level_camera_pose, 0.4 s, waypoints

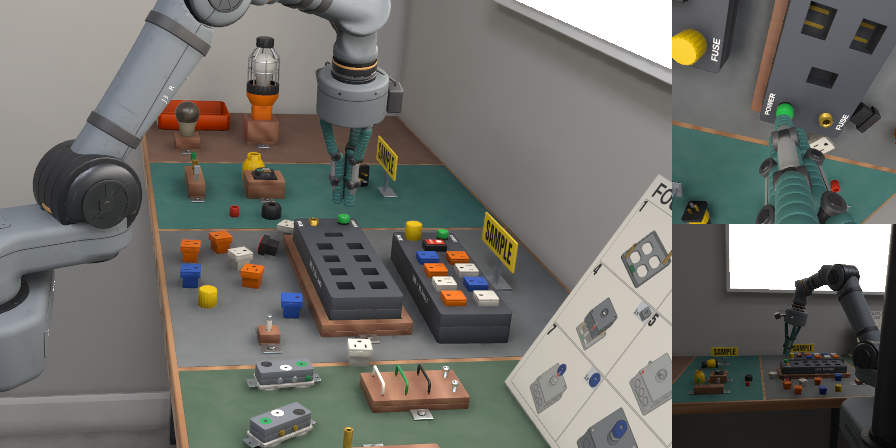R 50 507 1508, 1 98 22, -35 21 -91, 5. Base. Camera 1425, 3 34 94, 100 -7 0
R513627627501598522465521409005 B500500500

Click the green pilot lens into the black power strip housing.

R512630627500600501460501408008
